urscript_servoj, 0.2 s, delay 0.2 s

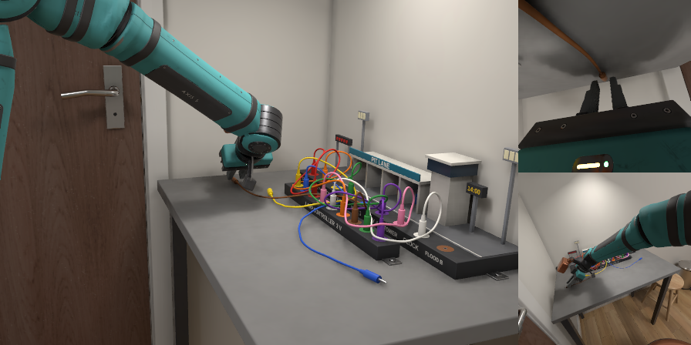R joints -22 7 115 63 55 -107, 624 401 26, -2 78 -62, -100 -2 0, 20. Camera 292 -757 342, 31 92 -25, 95 -32 1
servoj([-0.3803, 0.1277, 2.0096, 1.0965, 0.9684, -1.8657])
rq_move(208)

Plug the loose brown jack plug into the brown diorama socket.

servoj([-0.3689, 0.1401, 2.0363, 1.1842, 0.9771, -1.9538])
rq_move(248)
